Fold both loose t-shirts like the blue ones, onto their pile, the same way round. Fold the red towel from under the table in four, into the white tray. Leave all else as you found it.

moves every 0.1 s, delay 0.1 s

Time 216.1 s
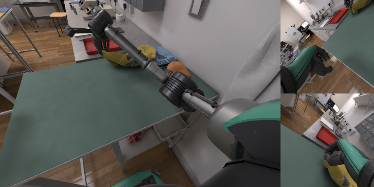C548 R455572385492598520462478590000t517546621i520561625m504559625r487554622l473556609e538564316 L379569297500599517503517402027t515474625i521433625m504432625r487432621l472430609e389561189 E475542

R490511493500497500500
hold
hold
hold
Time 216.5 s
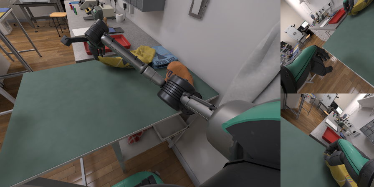C548 R451578382491598519457479588000t517546621i520561625m504558625r487554622l473556609e537566314 L379569297500599517503517402027t515474625i521433625m504432625r487432621l472430609e389561190 E475542

hold
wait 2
L500500501
hold
hold
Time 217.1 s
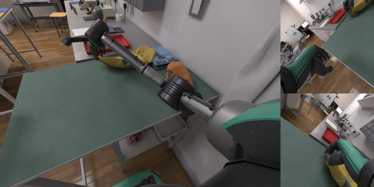C548 R451578382491598519457479588000t517546621i520561625m504558625r487554622l473556609e537566314 L379569297500599517503517401027t515474625i521433625m504432625r487432621l472430609e389561190 E475542

hold
E508501
E529505
E554509
E566512
